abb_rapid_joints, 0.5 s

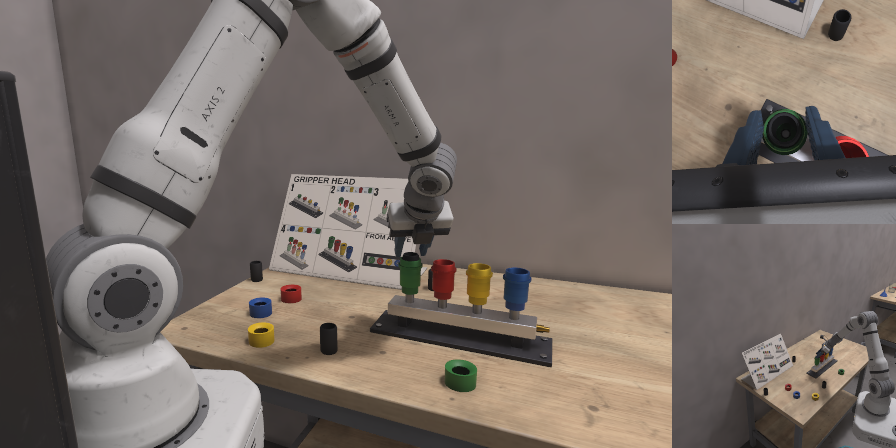R joints 47 28 112 64 35 69, 528 -336 171, 61 10 -79, 18 -98 1, 40. Torso joints 522. Camera -354 -274 432, 97 10 -23, 10 -100 -2
MoveAbsJ [47.2,28.2,111.9,64.5,34.9,69.2], vmax, fine, tool0;
g_MoveTo 40.1;
Set_torso [522.1];

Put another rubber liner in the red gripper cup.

MoveAbsJ [42.6,35.8,99.3,63.8,30.5,81.0], vmax, fine, tool0;
g_MoveTo 46.1;
